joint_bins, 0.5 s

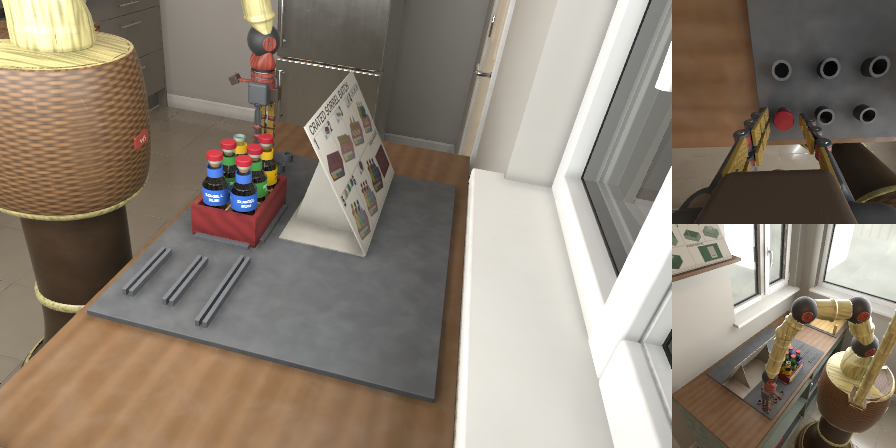R joints -36 27 51 88 0 13 42, 412 280 51, 0 0 -100, -10 -100 0, 49. Torso joints 408. Base. Camera 747 -1034 649, -7 84 -53, 99 14 9

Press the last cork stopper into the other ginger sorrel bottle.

128 128 128 128 128 127 128 0 128 128 128 128
